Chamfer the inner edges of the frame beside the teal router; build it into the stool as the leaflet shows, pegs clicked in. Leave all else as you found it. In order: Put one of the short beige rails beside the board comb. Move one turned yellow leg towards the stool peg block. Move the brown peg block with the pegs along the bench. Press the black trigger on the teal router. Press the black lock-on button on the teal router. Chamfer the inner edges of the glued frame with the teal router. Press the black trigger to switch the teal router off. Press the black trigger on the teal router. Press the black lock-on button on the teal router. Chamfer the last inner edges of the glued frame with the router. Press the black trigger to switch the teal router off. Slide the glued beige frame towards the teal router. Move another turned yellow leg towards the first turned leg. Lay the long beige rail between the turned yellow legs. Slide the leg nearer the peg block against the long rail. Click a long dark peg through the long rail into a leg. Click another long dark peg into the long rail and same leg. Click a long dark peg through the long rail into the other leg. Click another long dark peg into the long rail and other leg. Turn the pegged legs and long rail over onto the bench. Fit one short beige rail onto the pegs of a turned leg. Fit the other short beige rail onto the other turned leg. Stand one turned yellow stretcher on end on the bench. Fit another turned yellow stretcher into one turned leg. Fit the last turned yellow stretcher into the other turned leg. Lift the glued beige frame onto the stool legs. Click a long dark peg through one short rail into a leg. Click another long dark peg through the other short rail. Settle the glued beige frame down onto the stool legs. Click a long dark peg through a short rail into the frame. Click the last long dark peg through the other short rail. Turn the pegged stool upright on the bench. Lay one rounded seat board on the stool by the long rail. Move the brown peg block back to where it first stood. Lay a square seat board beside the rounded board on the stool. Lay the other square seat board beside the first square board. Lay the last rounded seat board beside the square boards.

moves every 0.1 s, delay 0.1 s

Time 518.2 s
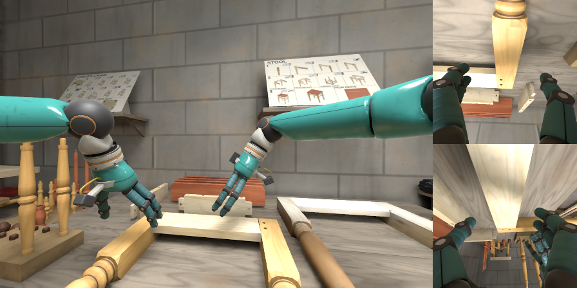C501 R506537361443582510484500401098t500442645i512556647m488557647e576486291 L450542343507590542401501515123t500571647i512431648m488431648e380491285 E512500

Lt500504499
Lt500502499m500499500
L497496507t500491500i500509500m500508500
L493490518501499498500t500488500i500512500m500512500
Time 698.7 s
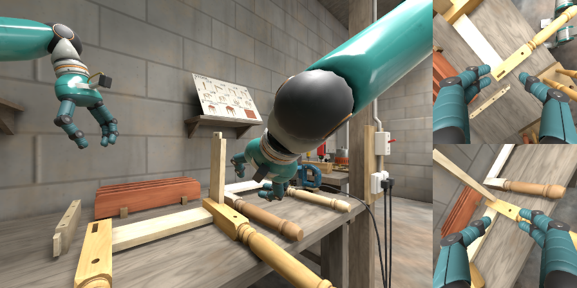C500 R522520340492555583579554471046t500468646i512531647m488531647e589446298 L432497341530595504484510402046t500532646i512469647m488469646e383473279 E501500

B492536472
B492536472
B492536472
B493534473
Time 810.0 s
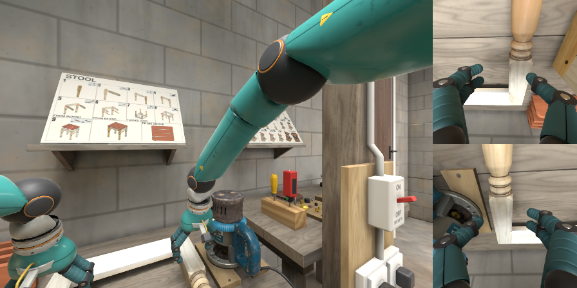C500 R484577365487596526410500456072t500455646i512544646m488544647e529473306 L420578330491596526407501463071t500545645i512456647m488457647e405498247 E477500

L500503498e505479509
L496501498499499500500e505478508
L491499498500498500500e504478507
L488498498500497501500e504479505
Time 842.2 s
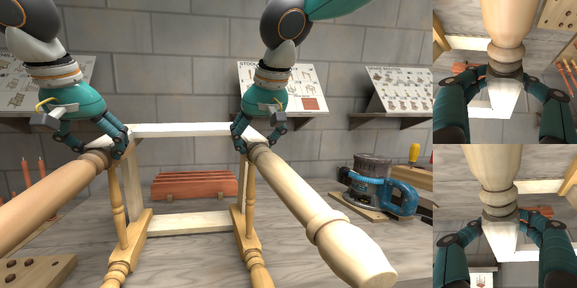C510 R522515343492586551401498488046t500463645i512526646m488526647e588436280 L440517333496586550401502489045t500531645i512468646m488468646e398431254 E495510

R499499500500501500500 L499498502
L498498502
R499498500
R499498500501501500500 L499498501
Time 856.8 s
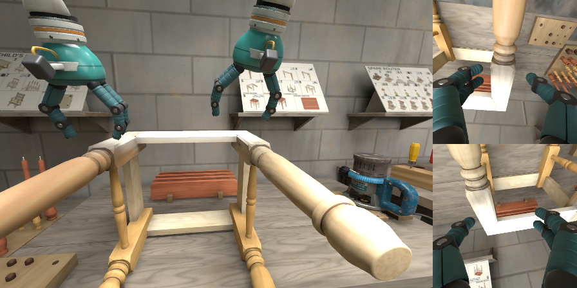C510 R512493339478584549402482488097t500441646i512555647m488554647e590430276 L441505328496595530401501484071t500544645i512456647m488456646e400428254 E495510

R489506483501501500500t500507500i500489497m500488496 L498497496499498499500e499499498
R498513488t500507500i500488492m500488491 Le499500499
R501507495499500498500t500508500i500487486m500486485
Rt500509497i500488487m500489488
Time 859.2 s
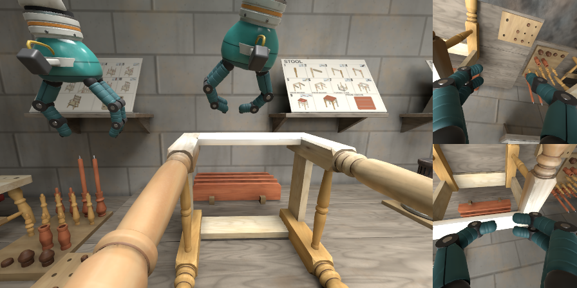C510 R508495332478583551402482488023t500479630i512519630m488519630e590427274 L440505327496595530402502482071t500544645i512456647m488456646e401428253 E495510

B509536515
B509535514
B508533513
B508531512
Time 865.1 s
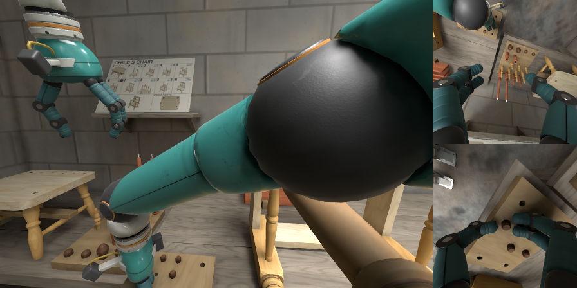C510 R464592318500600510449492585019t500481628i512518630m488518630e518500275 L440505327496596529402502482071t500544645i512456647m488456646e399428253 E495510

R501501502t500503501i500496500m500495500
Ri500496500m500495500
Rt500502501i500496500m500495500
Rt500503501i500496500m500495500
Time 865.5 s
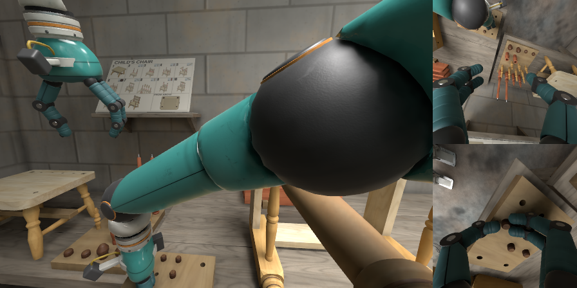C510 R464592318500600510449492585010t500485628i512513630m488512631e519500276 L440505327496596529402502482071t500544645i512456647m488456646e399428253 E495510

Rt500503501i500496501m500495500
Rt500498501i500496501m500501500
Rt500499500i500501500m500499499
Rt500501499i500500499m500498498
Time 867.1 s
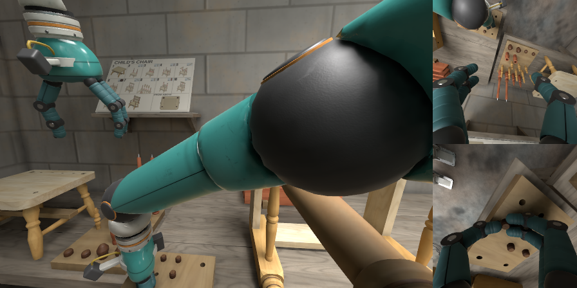C510 R464592318500599510449491585006t500487628i512510630m488509631e519500276 L440505327496596529402502482098t500559648i512444649m488443649e399428253 E495510

Lt500512498i500486498m500487498
Lt500507498
Lt500503499i500496499
hold
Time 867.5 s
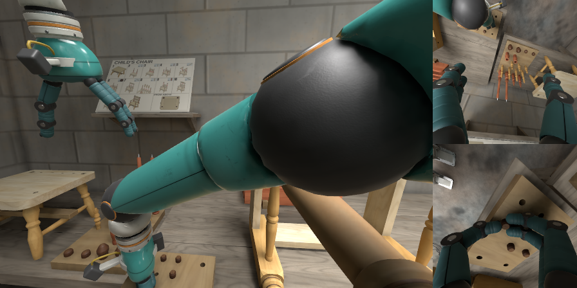C510 R464592318500599510449491585006t500487628i512510630m488509631e519500276 L440505327496596529402502482126t500575646i512427647m488426647e399428253 E495510

R500499500 Lt500492500i500508500m500509500
R501494500 Lt500488500i500512500m500512500
R501487500 Lt500489500i500511500m500511500
R500483500 Lt500491499i500510499m500510499
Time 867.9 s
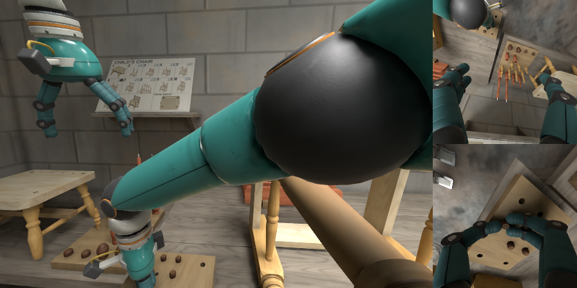C510 R464590318500599510449491585006t500487629i512510630m488509631e520498277 L440505327496596529402502482112t500566646i512436647m488436647e399428253 E495510

R500482500e505482509 Lt500493500i500510500m500511500
R501481501e505481508 Lt500494500i500511500m500511500
R504478509501502501500 L502501500500498497500t500494500i500512500m500512500
R509474522503505501500 L505502500499494491500t500493499i500511497m500511496
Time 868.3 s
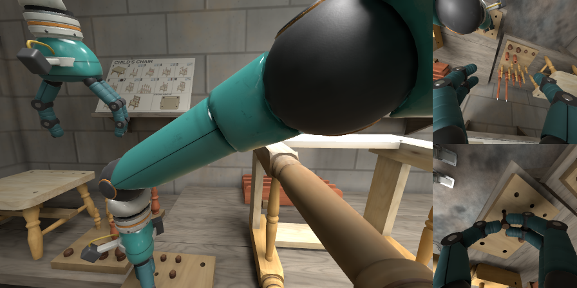C510 R464581319500599511449491585006t500487629i512510630m488509631e523491281 L440505327497596529402503481091t500557646i512448647m488448647e399428253 E495510

R513471532504506502500 L507505500498490486500t500493499i500511492m500511492
R515467538505507502500 L508506500497488483500t500492499i500512486m500513485
R517466538505508502500 L506505500497490487500t500492498i500512487m500512488
R519465537505507503500 L503503499498495493500t500491494i500511491m500511492
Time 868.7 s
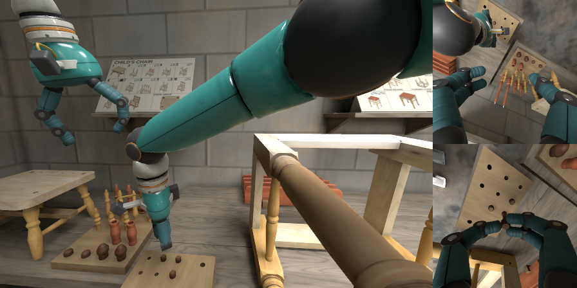C510 R470567334498598518458483589006t500487629i512510630m488509631e528483285 L444507327512596527408521466066t500548645i512465636m488465636e395431252 E495510

R516472529505505503500e512482507 Lt500491490i500511496m500510497
R507488513e504490502 Lt500487487i500509499m500506499
R501499502e499498500 Lt500489490i500505500m500506500
Re499501500 Lt500491494i500505500m500505500
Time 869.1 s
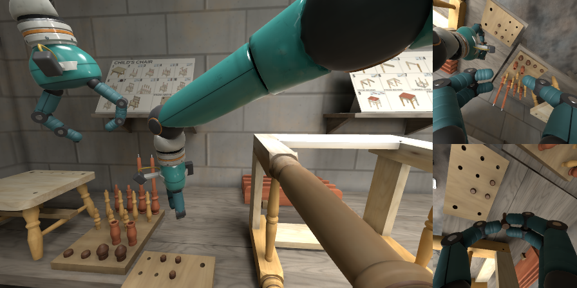C510 R475558344497597523464478591006t500487629i512510630m488509631e533476288 L444507327515595526410524464040t500534633i512477631m488475631e394433252 E495510

L500500501t500494498
R500500500 Lt500495500
Lt500494500
R504497503500501500500 L497505496499500504500m500501499
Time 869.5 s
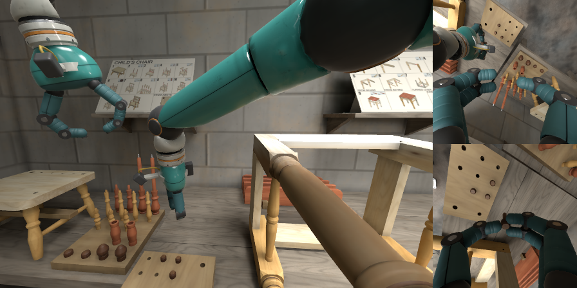C510 R475559344497597523464478591006t500487629i512510630m488509631e533477287 L444507327515595526410524464028t500526630i512480631m488480631e394433252 E495510

R511492508500502501500t500503499i500498500m500498500 L492515490497499510500t500495498i500503499m500503498
R520487512499504503500 L494522488498501516500t500500499i500501500m500501500e516492509
R528483513497505504500 L499522491501505521500t500497499i500503499m500503499e525488513
R531475511496506506500 L508519500504506518500t500499501i500499500m500499501
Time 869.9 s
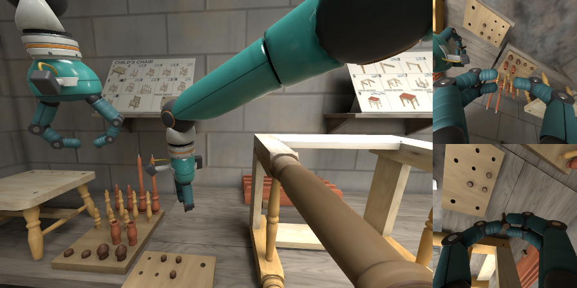C510 R482554347495597522469478592005t500487629i512510631m488509631e538474289 L442514323498597524407507465023t500522628i512482630m488481630e398431254 E495510

R528466507494509508500 L518519511503502509500t500499501
R524458504493511510500 L523524518501497501500i500498501
R520454504494511511500 L523529521498492495500
R521451504495511512500e537474499 L522533520496489492500
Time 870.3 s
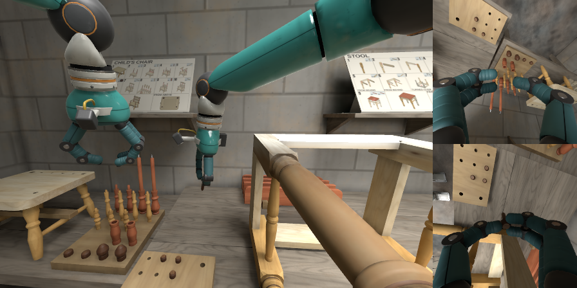C510 R493537350484598515484482597005t500487629i512510631m488509632e554466292 L449524328488596526406498465022t500520629i512481630m488481630e410432263 E495510

R523452502496510511500i500497498m500497498e538475496 L521535518496489492500
R527453500497508510500e540478493 L519537515496489493500e519528520
R530454498497506511500e542481490 L518539513497488493500
R534459495497504510500 L517539511497488494500
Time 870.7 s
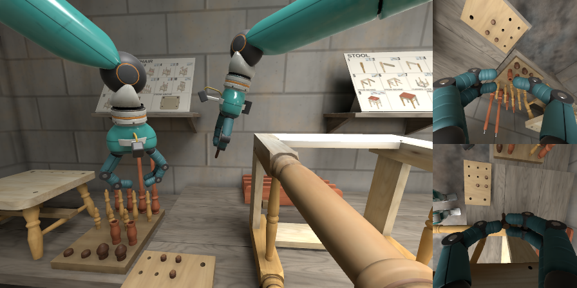C510 R504515351470594514501486599005t500487629i512509630m488509631e571454291 L458540336495598518414505449022t500520629i512481631m488481631e419444274 E495510

R537463492498503508500 L515541508497488495500
R541469490499502507500 L513543506498487496500
R545473488501501507500 L511543505498487496500
R547481485501499505500e546493475 L509542503498488497500e515531507
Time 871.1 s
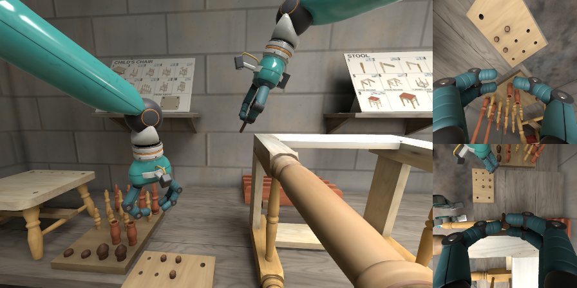C510 R521499347459590514507487599005t500487629i512509630m488509631e591449284 L465559339499599513426508433022t500520629i512481631m488481631e426460280 E495510

R549489482502497503500i500498499m500497499 L507543500499488498500e516530505
R545495482502497501500 L505540499499489498500e513529502
R535498485502497500500 L503530499500491499500
R522503490 L501521498500494500500
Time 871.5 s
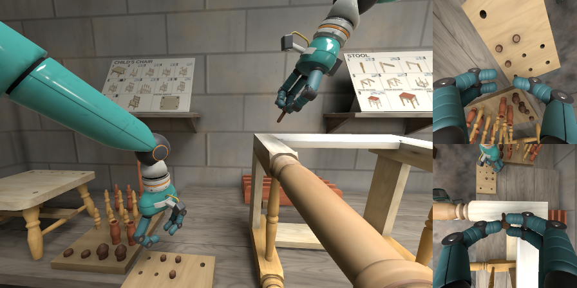C510 R541494340455588517504483598005t500487629i512509630m488509631e611447271 L468576339500599510440508421023t500520629i512481631m488481631e433474282 E495510

R510502496500499500500 L500509499
hold
L500500500
hold
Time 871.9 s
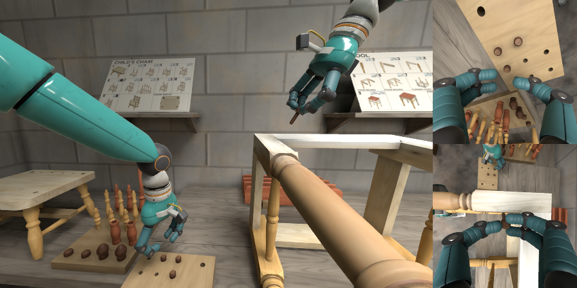C510 R546495338455587517503482598005t500487629i512509630m488509631e615447268 L468580339500599510443508419023t500520629i512481631m488481631e435478282 E495510

hold
L499505500
L498511500
L498516499
L498517500
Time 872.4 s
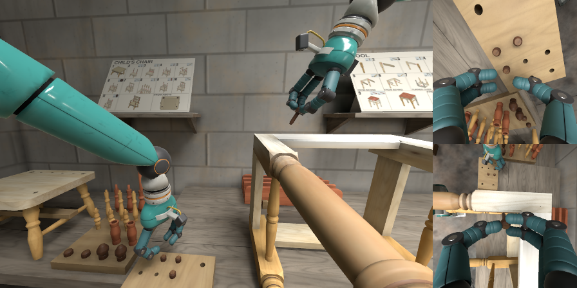C510 R546495338455588517503483598005t500487629i512509630m488509631e615447268 L467583339500599510442508419023t500520629i512481631m488481631e435480282 E495510

L498516500
L499513500
L500510500
L500509500
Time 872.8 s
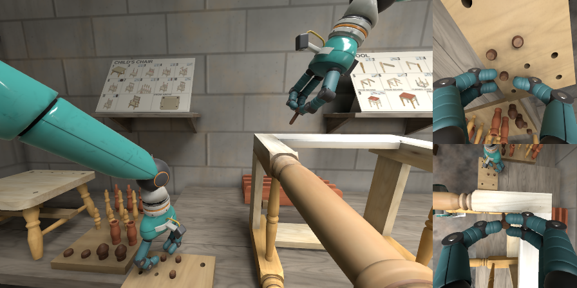C510 R546495338455588517503483598005t500487629i512509630m488509631e615447268 L467590339500599510442508419023t500520629i512481631m488481631e436486281 E495510

L499507500
L500505500
L500505500
Lt500501502
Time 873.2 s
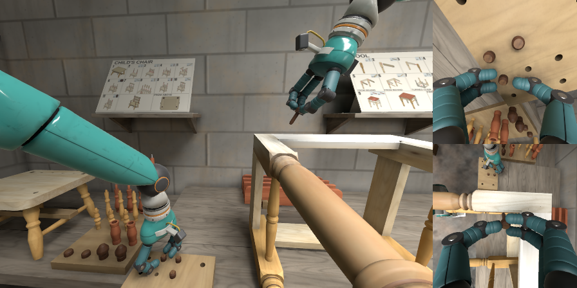C510 R546495338455588517503482598005t500487629i512509630m488509631e615447268 L466592339500599510443508419022t500520628i512481631m488481631e437489281 E495510

hold
Lt500501503
Lt500497502i500504500m500504500
L500503500t500496502i500505500m500505500
L500502500m500505500
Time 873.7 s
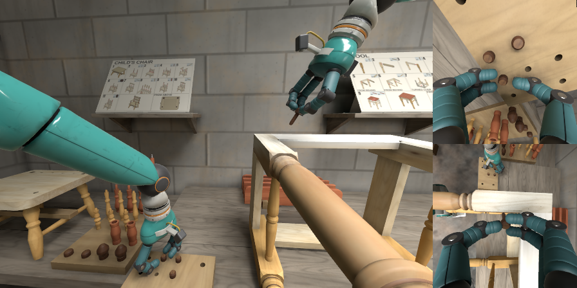C510 R546495338455588517503483598005t500487629i512509630m488509631e615448268 L466592339500600510443508419019t500519628i512482630m488482631e437489281 E495510

L500501500t500498501i500505500m500505500
Lt500498501i500505500m500505500
Lt500498501i500505500m500505500
Lt500497501i500505500m500505500
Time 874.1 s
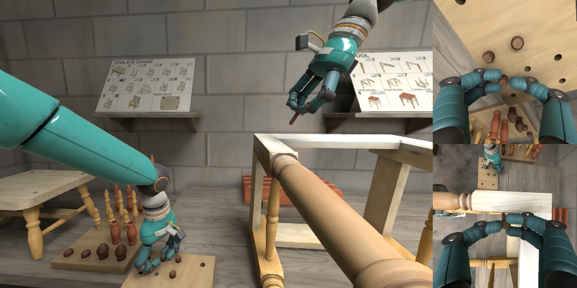C510 R546495338455588517503483598005t500487629i512509630m488509631e615447268 L466592338500599510442508419010t500515628i512488630m488488631e436489281 E495510

Lt500497501i500505500m500505500
Lt500501501i500501500m500501500
Lt500499499i500501498m500501498
Lm500501498
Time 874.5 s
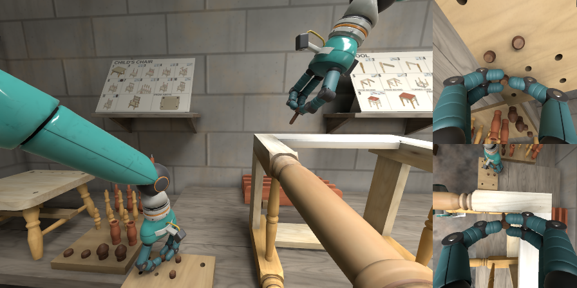C510 R546495338455588517503483598005t500487629i512509630m488509631e615447268 L466592339500599510442508419006t500514629i512491631m488491631e436488281 E495510

Lt500498499i500503499m500503498
Lm500503499
hold
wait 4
L500496499
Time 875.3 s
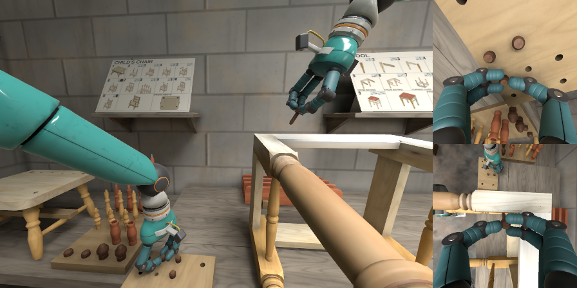C510 R546495338455588517503483598005t500487629i512509630m488509631e615447268 L467592339500599510442508419006t500514628i512491630m488491630e436489281 E495510

L500491499
L500485500e497484502
L500481500e496481502
L500480500e495482501
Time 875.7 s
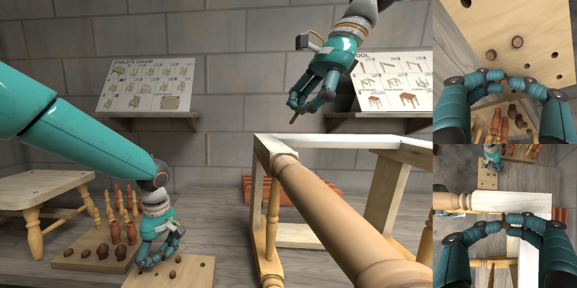C510 R546495338455588517503483598005t500487629i512509630m488509631e615447268 L467588338500599510442508419005t500514629i512491631m488491631e435485282 E495510

R500500501 L499480500499498499500e495483501
R501497505502500501500 L500479499498490497500e494484500
R502494510503501503500 L501477497496482495500
R503492512504501504500 L501473497494477494500
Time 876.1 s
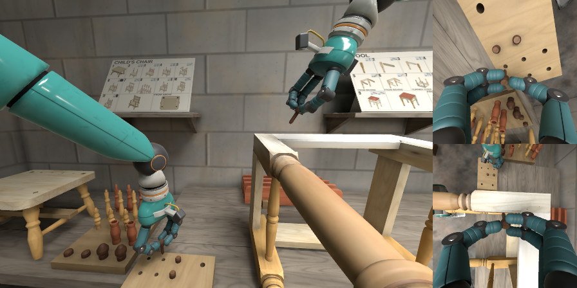C510 R546494339454587518503481598005t500487629i512509630m488509631e615447268 L467579338501600509448509415005t500514629i512491631m488491631e433477282 E495510

R503492513504501504500 L502473496493474494500
R503491513504501504500 L503472496493473493500
R503490513504501504500 L503469497493473493500e490481497
R503490513504501505500 L503467498493474493500e491480497
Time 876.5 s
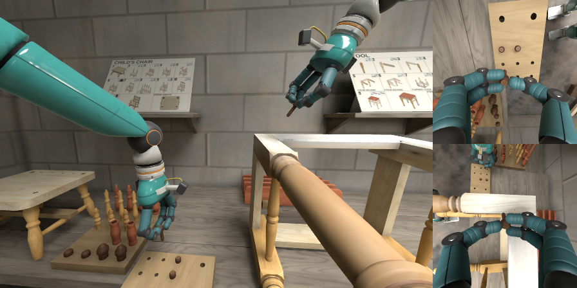C510 R547490345449583524506476597005t500487629i512509630m488509631e615448268 L468567336509600502485503401005t500514629i512491631m488491631e428470281 E495510

R504491513504501505500 L503464498492474492500e489481496
R504491512504500505500 L503462499491474491500e488482495
R504489511503500505500 L502459500491474491500
R504491511503501506500 L503457500491475491500
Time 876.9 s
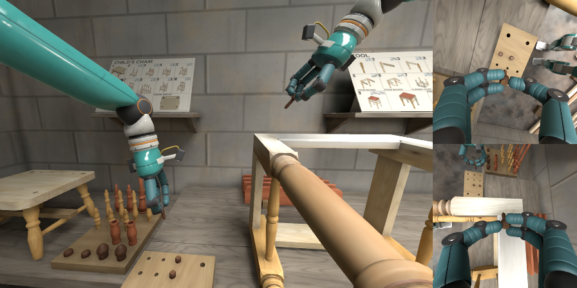C510 R549485351444577529508470595005t500487629i512509630m488509631e616449268 L469551335521598496525491404005t500514629i512491631m488491631e423461279 E495510

R503491510503500506500 L502454501491476491500
R503492508503499506500 L501450501491476490500e481487490
R503492508502500506500 L499447502490476488500e477492489
R503493507502500506500 L496446503490478488500e479494489
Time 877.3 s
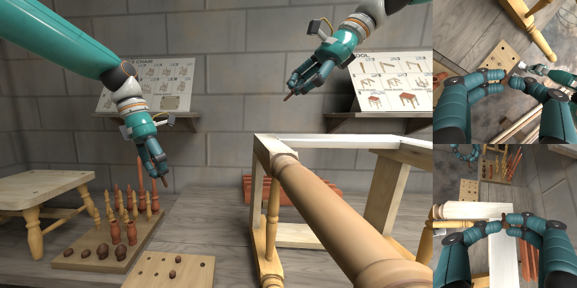C510 R550481355437571532511467594005t500487629i512509630m488509631e616451268 L470530336537593495557473422005t500514629i512491631m488491631e416453275 E495510

R503495507502499507500 L494446503491480488500e479496488
R503493506502499507500 L493444503492481487500e478497487
R503495505501498507500 L491447503493483487500e480499488
R503496504501498508500 L488448503494485487500e482501489
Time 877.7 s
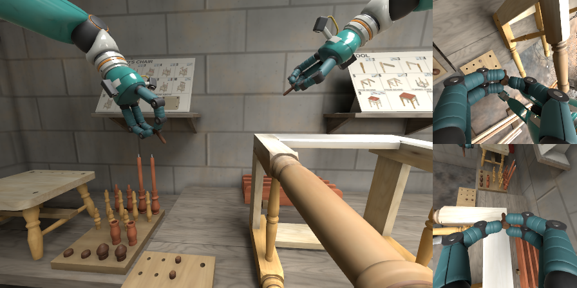C510 R552478358430563534514466593005t500487629i512509630m488509631e616453269 L469505337555583498571452448005t500514629i512491631m488491631e406451270 E495510

R503495504501499508500 L486446503495486487500e483500489
R503496503501498508500 L483447502495487487500e484501490
R503499502500498508500 L481450501496488487500e485502490
R503497502501498509500e501513502 L479449502497489486500e486502490
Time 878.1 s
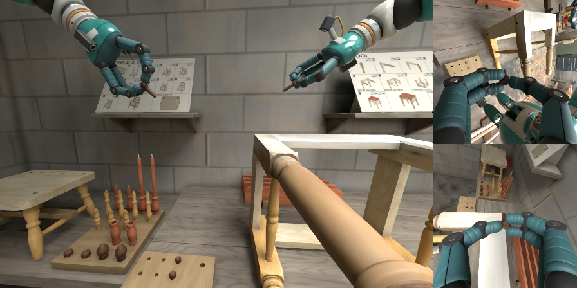C510 R553476360422554533515466593005t500487629i512509630m488509631e617457270 L463481338570571506569434469005t500514629i512491631m488491631e399451265 E495510

R504497501501497509500 L477448501498490486500e488502490
R503501500500497508500 L475454500499492486500e489505492
R503499500500497508500e501515502 L472453499501492486500e488504491
R503500499500498508500 L470454497501492486500e489504491
